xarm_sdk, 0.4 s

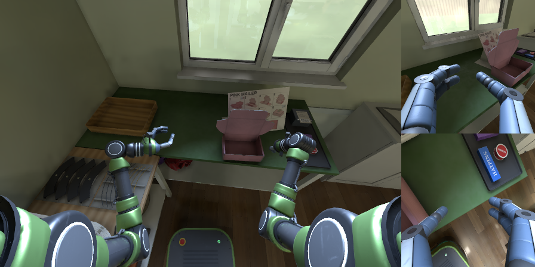R 539 -467 117, 21 -45 -87, -47 -82 32, 76, tips 0 -47 146, 12 46 146, -12 46 147. L 562 160 272, 79 -57 -20, -60 -78 -16, 29, tips 0 24 145, 12 -23 147, -12 -23 147. Base. Head 0 52. Camera 108 0 855, 61 0 -79, 0 -100 0
right.set_servo_cartesian([539.3, -466.7, 116.7, 159.8, -22.5, -21.8])
right.set_gripper_position(510)
right.move_thumb(0.0, -47.1, 145.7)
right.move_index(11.5, 45.5, 146.4)
right.move_middle(-11.5, 45.6, 146.5)
left.set_servo_cartesian([561.6, 159.9, 272.0, -141.5, -75.0, -75.3])
left.set_gripper_position(198)
left.move_thumb(0.0, 23.8, 145.3)
left.move_index(11.5, -22.8, 147.0)
left.move_middle(-11.5, -22.6, 146.6)
base.move(0.0, 0.0, 0.0)
head.move(0.1, 52.1)

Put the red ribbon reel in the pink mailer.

right.set_servo_cartesian([524.7, -464.9, 86.1, 177.1, -14.4, -49.8])
right.set_gripper_position(512)
right.move_thumb(0.0, -47.4, 145.6)
right.move_index(11.5, 45.9, 146.4)
right.move_middle(-11.5, 45.9, 146.3)
left.set_servo_cartesian([561.6, 159.8, 272.0, -141.5, -75.0, -75.2])
left.set_gripper_position(202)
left.move_thumb(0.0, 23.5, 145.7)
left.move_index(11.5, -22.6, 147.0)
left.move_middle(-11.5, -22.9, 146.5)
base.move(0.0, 0.1, 0.0)
